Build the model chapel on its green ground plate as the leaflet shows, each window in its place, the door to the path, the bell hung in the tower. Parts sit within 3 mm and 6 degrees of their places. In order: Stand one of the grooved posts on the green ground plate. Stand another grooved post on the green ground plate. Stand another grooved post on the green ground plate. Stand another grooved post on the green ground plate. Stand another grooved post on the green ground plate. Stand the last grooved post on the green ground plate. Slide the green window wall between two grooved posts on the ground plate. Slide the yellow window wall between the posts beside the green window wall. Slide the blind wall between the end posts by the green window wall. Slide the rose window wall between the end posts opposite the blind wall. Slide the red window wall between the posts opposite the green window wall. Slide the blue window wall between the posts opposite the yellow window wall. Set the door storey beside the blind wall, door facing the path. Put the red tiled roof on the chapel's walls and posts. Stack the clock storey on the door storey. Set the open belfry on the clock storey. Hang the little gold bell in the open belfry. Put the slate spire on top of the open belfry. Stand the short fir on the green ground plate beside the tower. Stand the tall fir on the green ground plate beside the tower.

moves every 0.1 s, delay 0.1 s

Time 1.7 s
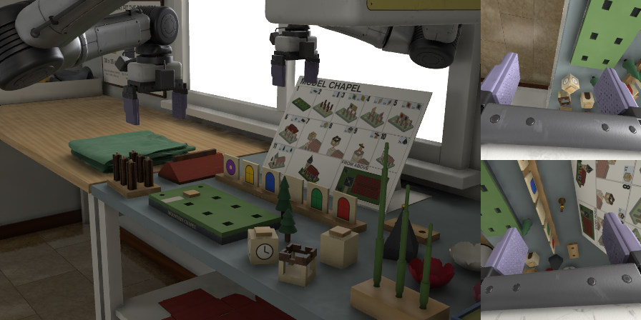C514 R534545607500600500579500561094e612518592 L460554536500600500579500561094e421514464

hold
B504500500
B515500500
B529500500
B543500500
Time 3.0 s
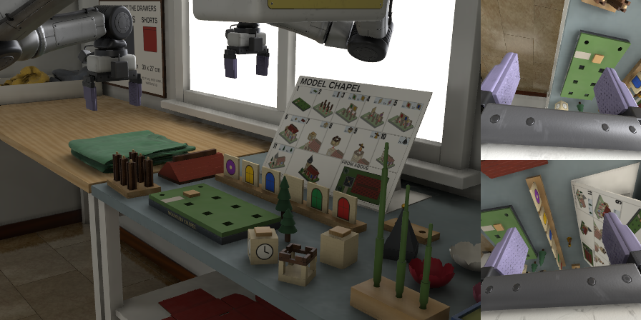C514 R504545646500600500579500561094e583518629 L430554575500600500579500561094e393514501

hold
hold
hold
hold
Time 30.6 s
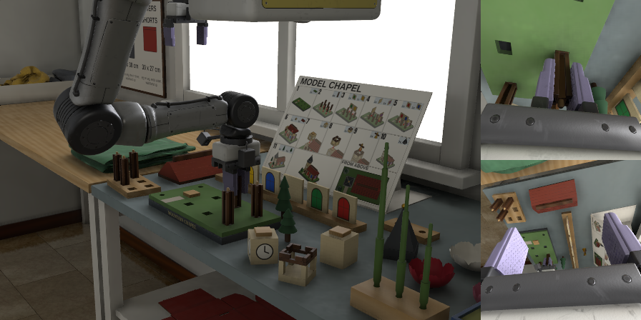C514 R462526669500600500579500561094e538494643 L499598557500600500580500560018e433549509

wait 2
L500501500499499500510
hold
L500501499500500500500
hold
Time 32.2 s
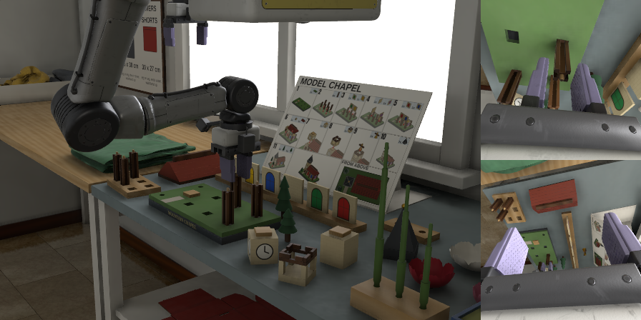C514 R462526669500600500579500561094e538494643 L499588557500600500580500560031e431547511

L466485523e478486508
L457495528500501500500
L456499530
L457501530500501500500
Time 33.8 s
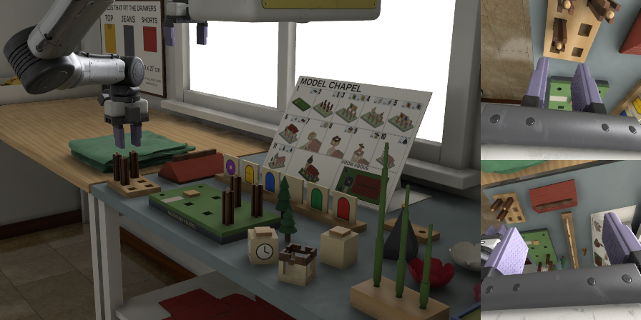C514 R462526669500600500579500561094e538494643 L429585604500600500583500555031e408523526

L496514503
L501508500
hold
hold
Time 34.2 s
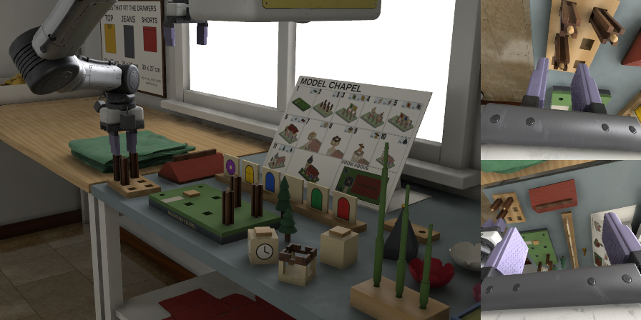C514 R463526669500600500579500561094e538494643 L429588605500600500583500555031e409524527

hold
L500509500
L500518501
L501524500
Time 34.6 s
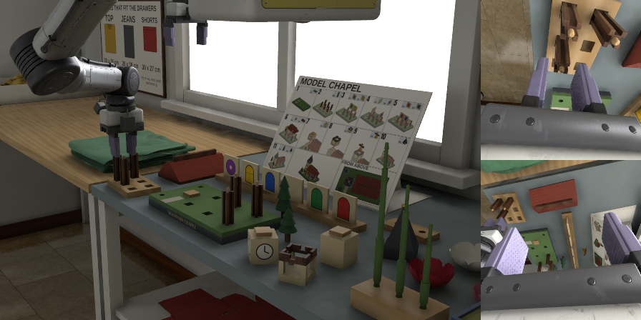C514 R462526669500600500579500561094e538494643 L428592605500600500583500555031e411525528

L501525500
L500522500
L500515500
L500507501
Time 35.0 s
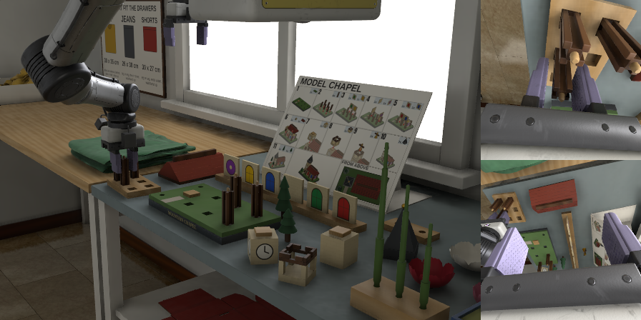C514 R462526669500600500579500561094e538494643 L429601605500600500583500555031e415528529

hold
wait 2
L500500500500500500469
hold
hold
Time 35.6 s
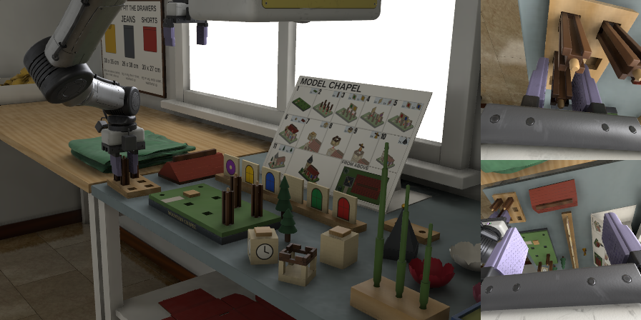C514 R462526669500600500579500561094e538494643 L429602605500600500583500555031e415528529

hold
hold
hold
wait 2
L500491500
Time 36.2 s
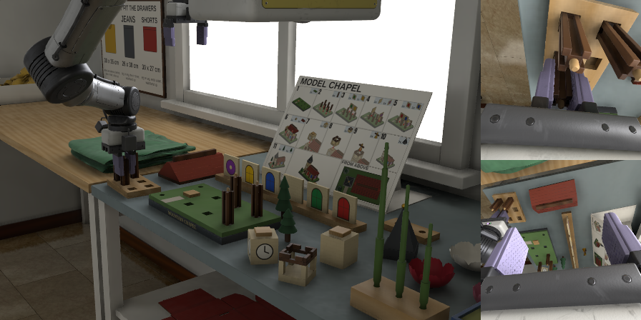C514 R462526669500600500579500561094e538494643 L429602605500600500583500555018e415528529

L501481499
L504471494e484491493
L512468487
L523478475
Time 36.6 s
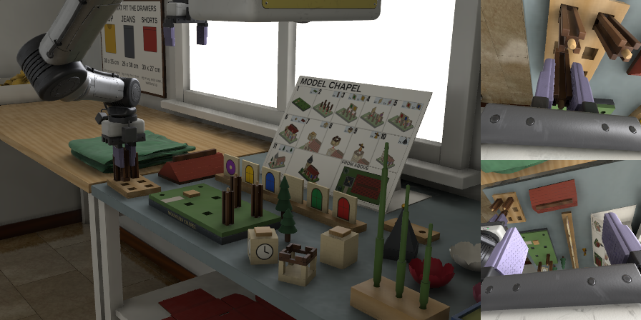C514 R462526669500600500579500561094e538494643 L430592603500600501583500555018e410526525

L533491465499499500500
L538499459499498500500
L538499459
L537498460500499499500e500510478
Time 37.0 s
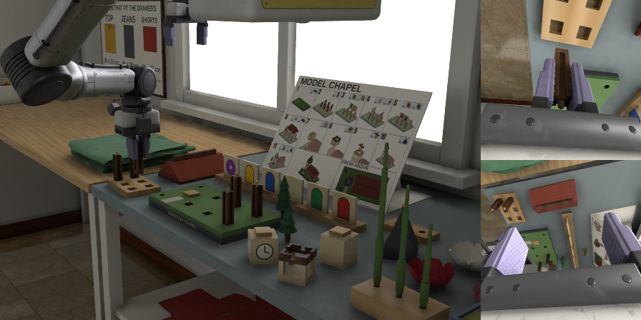C514 R463526669500600500579500561094e538494643 L442588591500600500583500556018e408529518

L537498460500499499500e502510480
L538498460499498500500e505512482
L538498460499498500500
L537498461
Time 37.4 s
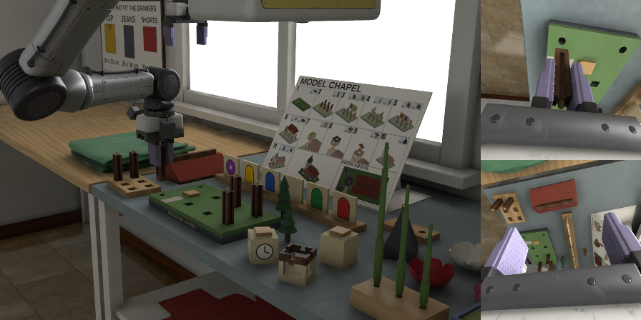C514 R462526669500600500579500561094e538494643 L460587572500600500581500558018e410535507

L537498460500499500500
L538498460
L536499462500499500500e514513486
L531504468e513511488
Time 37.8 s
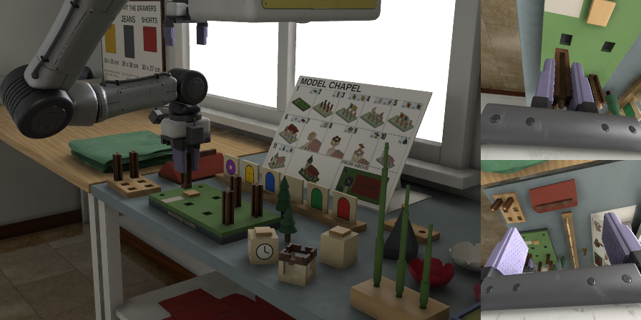C514 R462526669500600500579500561094e538494643 L476586554500600500580500559018e416541499

L523509475e512510490
L513512485
L504512495
L500508499
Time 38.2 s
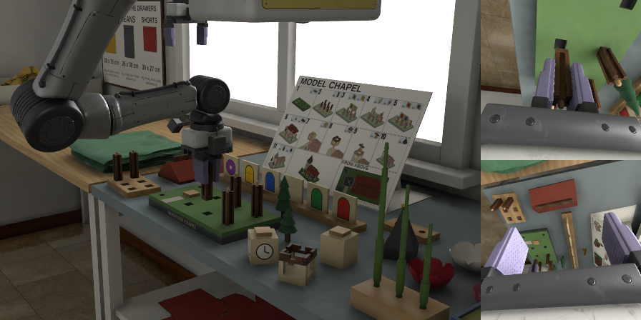C514 R463526669500600500579500561094e538494643 L485590545500600500580500560018e419545496

L500503500
hold
hold
hold
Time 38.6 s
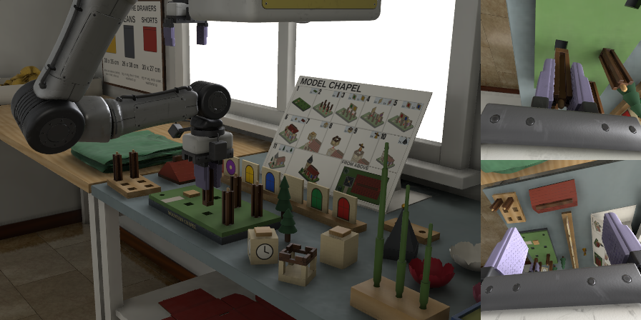C514 R462526669500600500579500561094e538494643 L485591545500600500580500560018e419545496

hold
hold
L499500501
hold
L500500501
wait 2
L500507500500499500500
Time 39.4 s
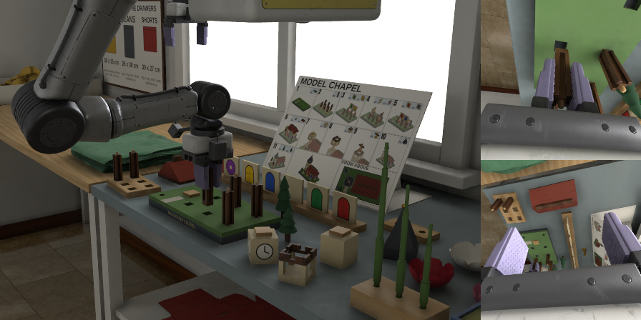C514 R462526669500600500579500561094e538494643 L484591546500600500580500560018e419545496

L499513499
L500512499
L500508499
L500506500
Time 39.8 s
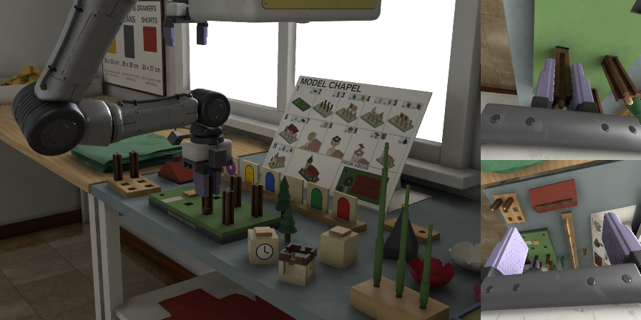C514 R462526669500600500579500561094e538494643 L484596546500600500580500561018e420545495

L500506500
L500506500
L500506500
hold
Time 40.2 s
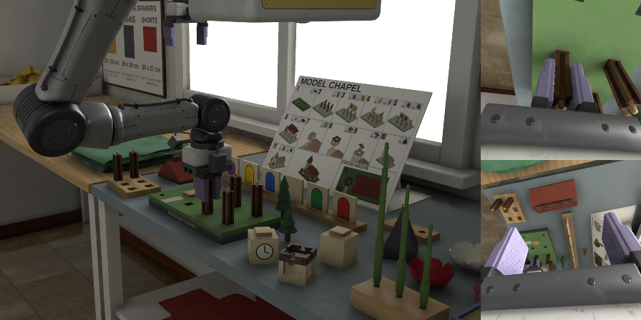C514 R462526669500600500579500561094e538494643 L484598546500600500580500561018e421546494

hold
L500501500500500500510
hold
hold
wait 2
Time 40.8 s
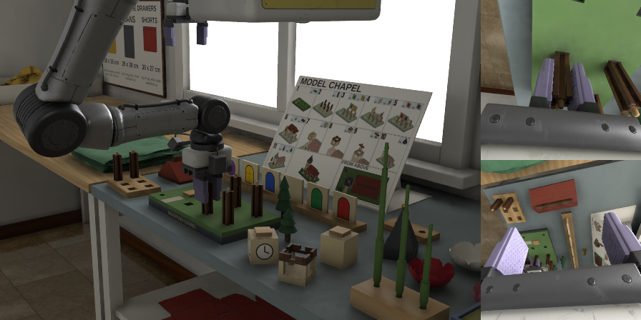C514 R462526669500600500579500561094e538494643 L484599546500600500580500561028e421546494

hold
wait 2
L500489500500500500503
L500476500e494496505
L498463502e492493509
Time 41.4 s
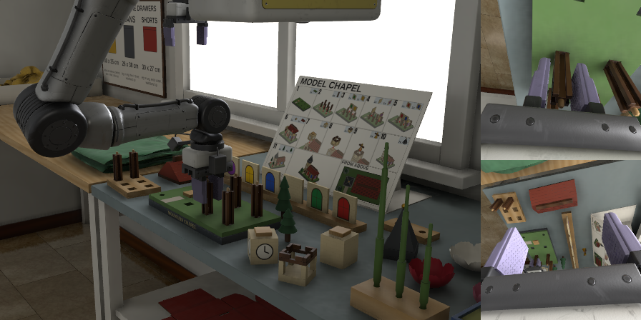C514 R463526669500600500579500561094e538494643 L484596545500600500580500561028e420545495

L495458507e492492513
L485469522500501500500
L475486537499502500500
L469497545499503500500
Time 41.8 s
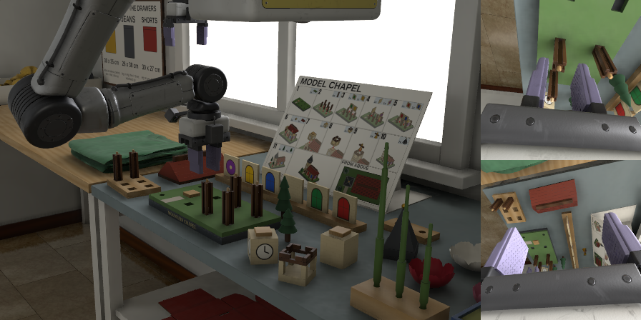C514 R463526669500600500579500561094e538494643 L480582552500600500580500560031e415541502

L468500546500503500500
L468501545500503500500e489484523
L469500545500504500500e490484524
L468500546501504500500e493485524
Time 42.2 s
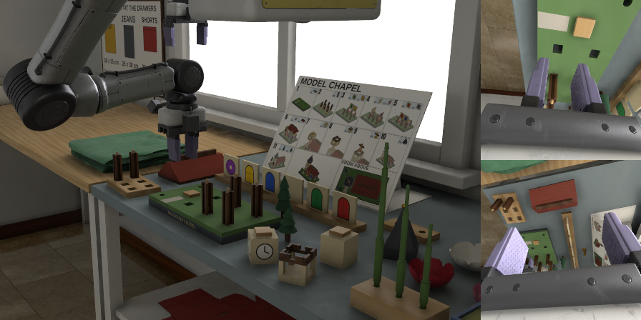C514 R462526669500600500579500561094e538494643 L468582569500600499582500557031e412536509

L468501545501504500500
L468501545500504500500
L469500545500504500500
L469500545501504500500
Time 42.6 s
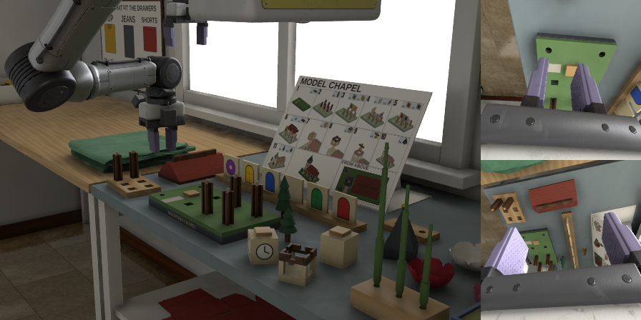C514 R462526669500600500579500561094e538494643 L452582591500600499586500551031e411529522

L468501545501504500500
L468501545500503500500
L470501544500503500500e510483532
L474506537e512486529
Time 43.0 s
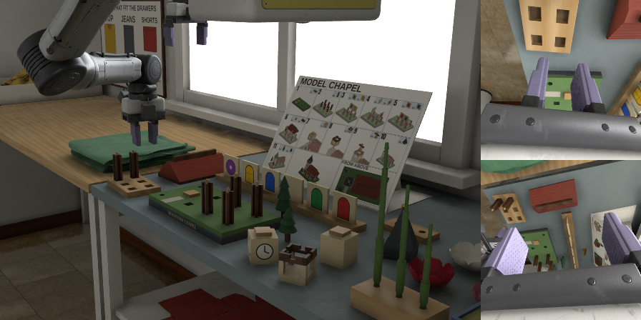C514 R462526669500600500579500561094e538494643 L440582608501600499589500546031e413524532

L480511528501502501500e515491523
L490514515
L497514505
L500510500
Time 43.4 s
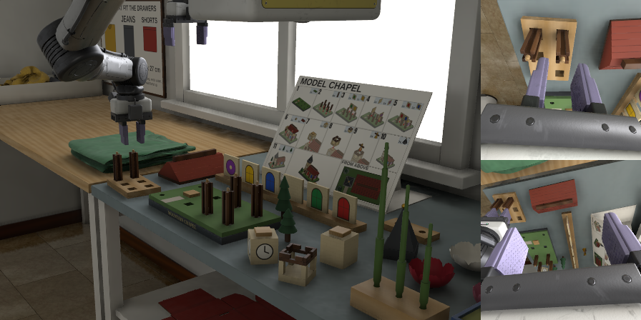C514 R462526669500600500579500561094e538494643 L431587620500600500590500544031e419520542

hold
hold
hold
hold
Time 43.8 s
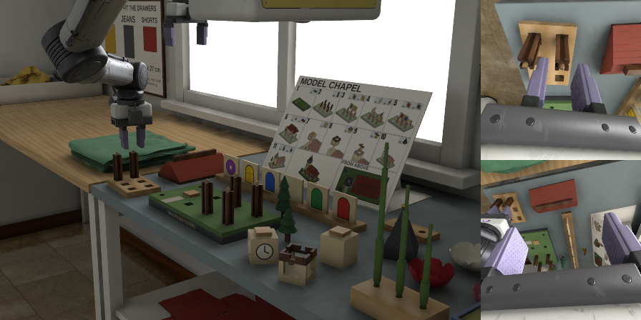C514 R462526669500600500579500561094e538494643 L431588620500600500590500544031e420521542

hold
hold
hold
L500500499
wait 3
L500499501500495500500
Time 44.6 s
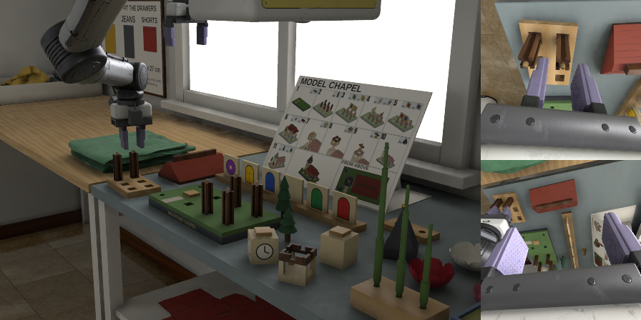C514 R462526669500600500579500561094e538494643 L431588620500600500590500544031e419521542

L500498501500490500500
L500500501500491500500
L500502501500495500500
L500502501500497500500
